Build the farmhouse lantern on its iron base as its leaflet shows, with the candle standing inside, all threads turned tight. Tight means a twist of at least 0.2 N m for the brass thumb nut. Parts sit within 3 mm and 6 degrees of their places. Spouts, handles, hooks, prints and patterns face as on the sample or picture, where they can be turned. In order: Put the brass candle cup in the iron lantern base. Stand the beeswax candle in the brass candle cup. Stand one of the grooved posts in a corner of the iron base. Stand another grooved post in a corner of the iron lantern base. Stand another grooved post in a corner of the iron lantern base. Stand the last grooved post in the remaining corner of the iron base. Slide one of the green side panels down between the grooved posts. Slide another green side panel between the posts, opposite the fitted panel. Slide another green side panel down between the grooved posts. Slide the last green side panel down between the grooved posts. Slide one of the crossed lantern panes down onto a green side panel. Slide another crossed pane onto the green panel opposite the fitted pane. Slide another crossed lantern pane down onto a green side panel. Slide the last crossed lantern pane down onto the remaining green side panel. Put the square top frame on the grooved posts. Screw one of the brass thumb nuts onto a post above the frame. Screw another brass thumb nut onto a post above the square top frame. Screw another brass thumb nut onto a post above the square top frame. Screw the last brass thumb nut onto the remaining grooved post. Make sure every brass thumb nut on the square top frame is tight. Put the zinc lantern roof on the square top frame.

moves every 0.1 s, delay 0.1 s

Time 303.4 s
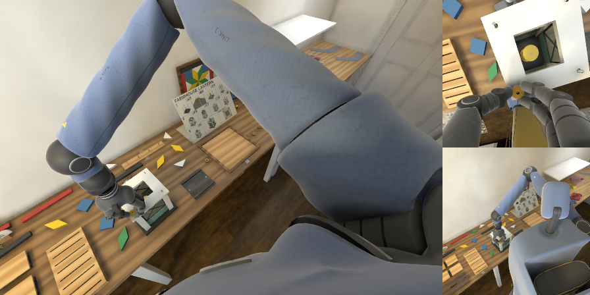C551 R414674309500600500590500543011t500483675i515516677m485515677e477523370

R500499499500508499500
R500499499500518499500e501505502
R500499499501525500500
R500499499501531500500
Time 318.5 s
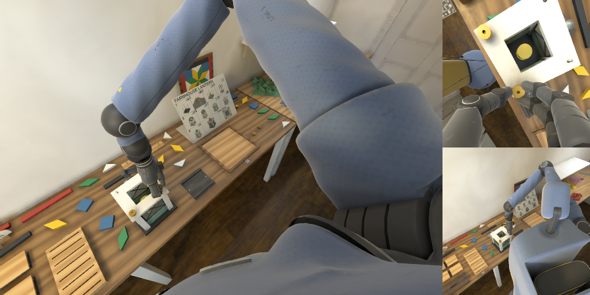C551 R436669333500600499472501596012t500482676i515518678m485516678e507516382

R500504498
R500504499
R500504499
R500499499
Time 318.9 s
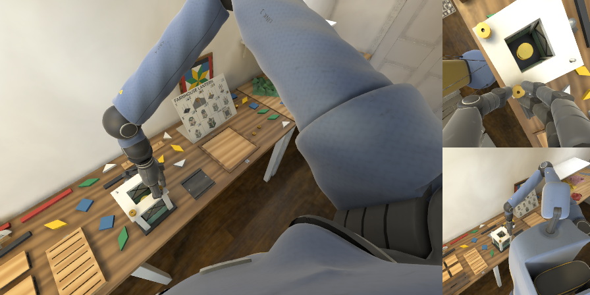C551 R437671333500600499472501596012t500483676i515519678m485516677e506518382

hold
hold
hold
R499499498
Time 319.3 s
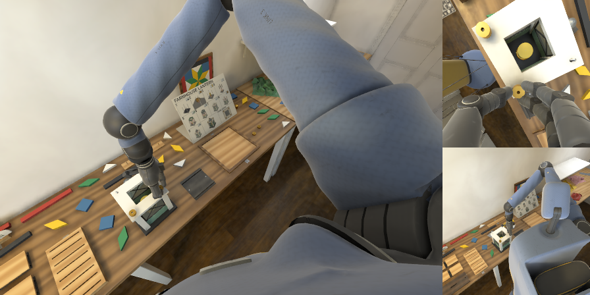C551 R437670333500600499472501596012t500483676i515519678m485516677e507518382

hold
hold
hold
R499500499
hold
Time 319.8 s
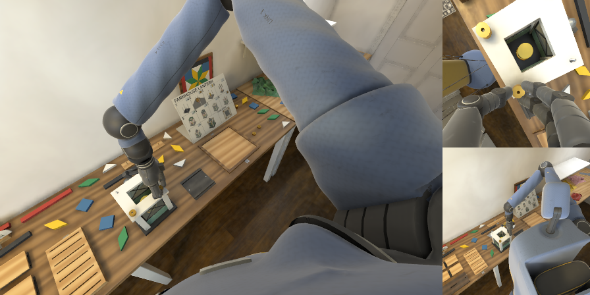C551 R437670333500600499472501596012t500483676i515519678m485516677e507518382

hold
hold
hold
R500498499
hold
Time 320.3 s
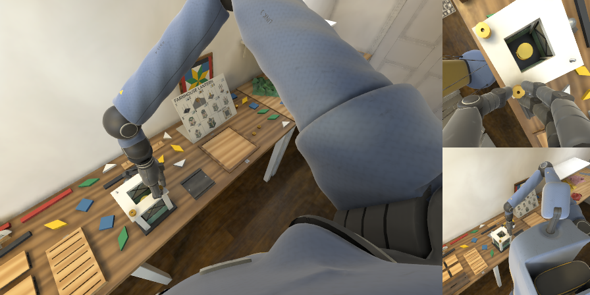C551 R437670333500600499472501596012t500483676i515519678m485516677e506518382

R500498498
R499497497
R498498497
hold
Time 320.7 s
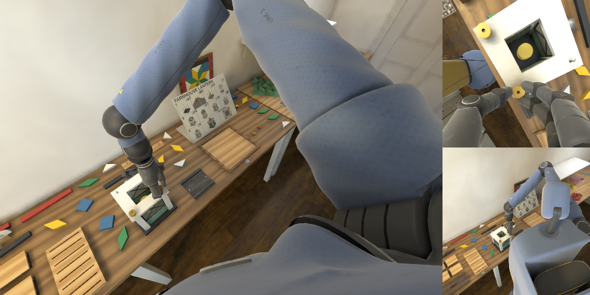C551 R437670333500600499472501596012t500483676i515519678m485516677e507518382

R499500499
R500500499
R500501498
hold
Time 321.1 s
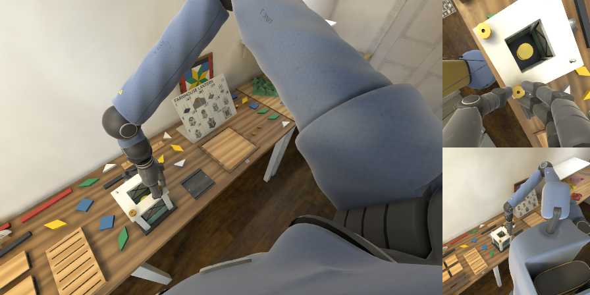C551 R437670333500600499472501596012t500483676i515519678m485516677e506518382

R499500499
R499500499
R499501499
hold
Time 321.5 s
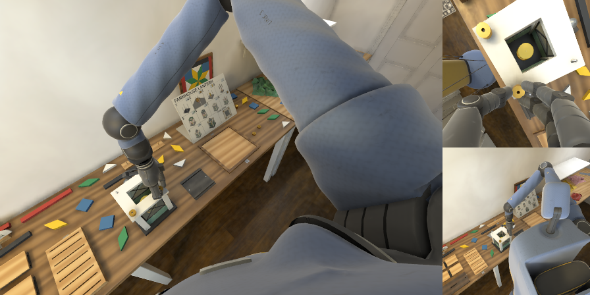C551 R437671333500600499472501596012t500483676i515519678m485516677e506518382

R499500499
R500500498
R500501498
R499501499
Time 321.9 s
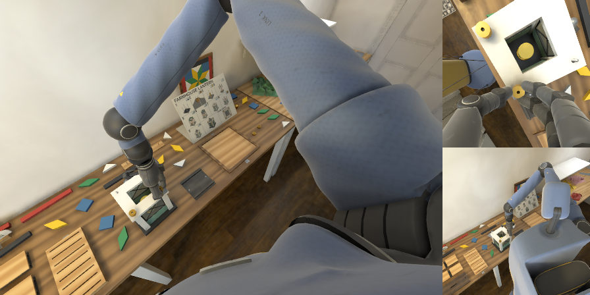C551 R437672333500600499472501596012t500483676i515519678m485516677e506519382

R499500499
hold
R499500498
hold
R499501499
hold
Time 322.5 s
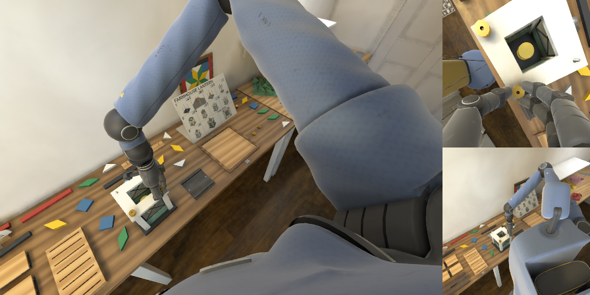C551 R437672333500600499472501596012t500482676i515518677m485515677e506520383

R500501498
hold
hold
R500500498
hold
R499499499
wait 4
R499499498501514500500
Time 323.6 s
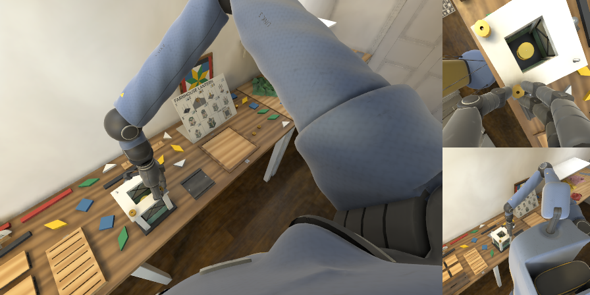C551 R437672333500600499472501596012t500482676i515518677m485515677e506520383

R499500498501529500500
R499500498501539500500
R499500498500545500500e507514505
R499500498500547500500
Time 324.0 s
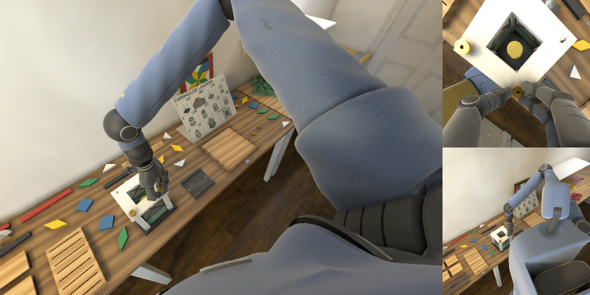C551 R436672332500600500518500598012t500482676i515518677m485515677e507523384

R499500498501548500500
R499500499501548500500
R499500499500548500500e508514505
R499499499500548500500
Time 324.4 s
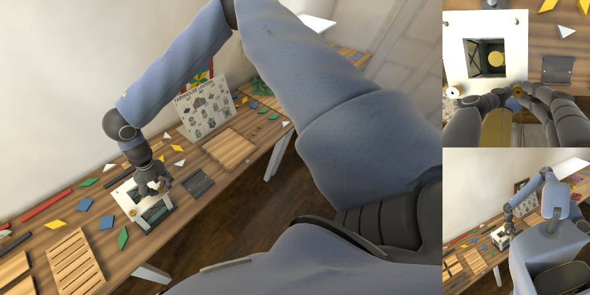C551 R436672333500600500579500561012t500482676i515518677m485515677e510529386

R499500499500548500500
R499500499501548500500
R500499499501548500500e506513503
R500499500500548500500
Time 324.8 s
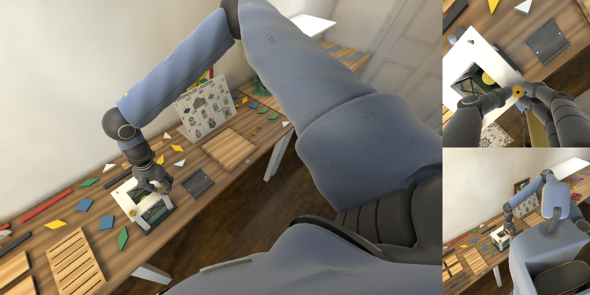C551 R435672333500600500600500492012t500482676i515518677m485515677e513536387

R500500500500548500500
R501500499500548500500e507512503
R500499499500548500500
R501500499501548500500
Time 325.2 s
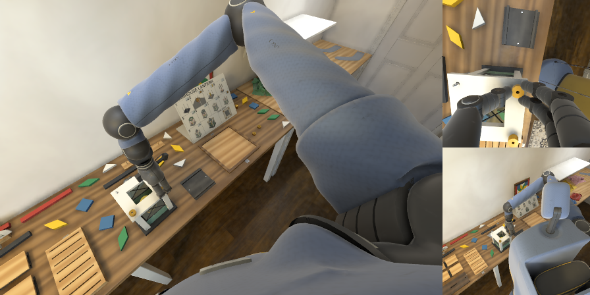C551 R436672333500600500569500427012t500482676i515518677m485515677e516541389

R501500499501548500500
R501499499500547500500e507512502
R501499499500547500500
R501500498500548500500
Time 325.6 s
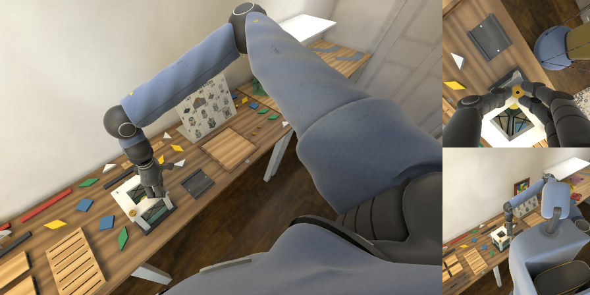C551 R436672334500600500503500400012t500482676i515517677m485515677e518546390

R501499498500548500500
R501499498500548500500e505510502
R501500497500548500500
R501499497500548500500
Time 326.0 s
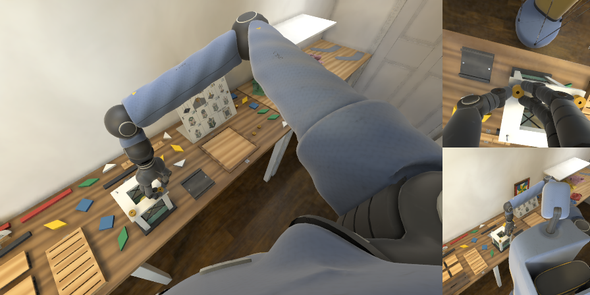C551 R436672334500600500442500418012t500482676i515517677m485515677e520551390

R501499497500548500500e503510500
R501499497500548500500
R501499497500547500500
R501499496500545500500e502505500
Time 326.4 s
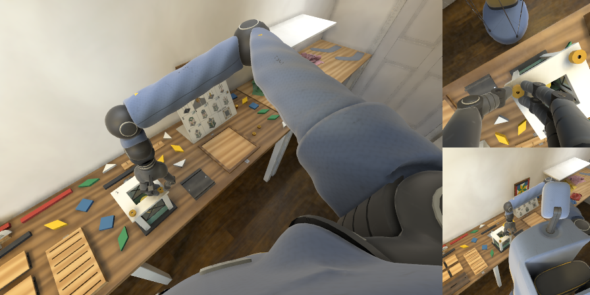C551 R437673334499600500401499487012t500482676i515518677m485515677e522556391

R500499496500544500500e495488499
R499499496500546500500e495489499
R499499496500545500500e501503500
R500499497500529500500e502506500
